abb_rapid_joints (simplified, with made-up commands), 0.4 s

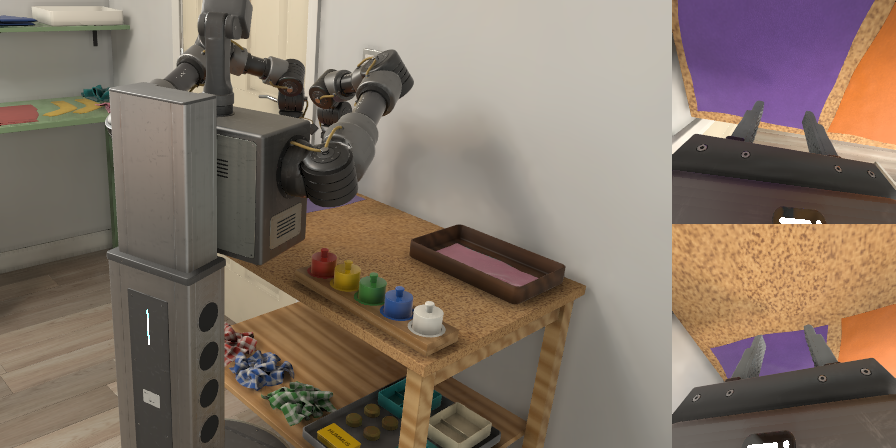R joints 115 -4 -116 81 -66 29 -74, 541 -8 80, -1 -1 -100, -94 35 1, 55. L joints 115 12 -127 74 -66 32 41, 622 183 80, -1 0 -100, -94 35 1, 55. Torso joints 595. Base. Camera -1073 -882 687, 82 43 -36, 49 -87 6
T_ROB_R: MoveAbsJ [114.7,-3.6,-116.2,81.5,-66.4,28.8,-74.5], v10, fine, tool0;
T_ROB_R: g_MoveTo 54.9;
T_ROB_L: MoveAbsJ [114.8,11.6,-127.3,74.2,-65.6,32.1,41.0], v10, fine, tool0;
T_ROB_L: g_MoveTo 55.1;
Set_torso [595.1];
Set_base [0.0,0.0,0.0];

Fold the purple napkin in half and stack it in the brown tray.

T_ROB_R: MoveAbsJ [109.3,-12.2,-124.4,61.4,-63.7,34.4,-84.6], v300, fine, tool0;
T_ROB_L: MoveAbsJ [107.3,7.5,-131.2,55.2,-66.3,35.6,29.4], v200, fine, tool0;
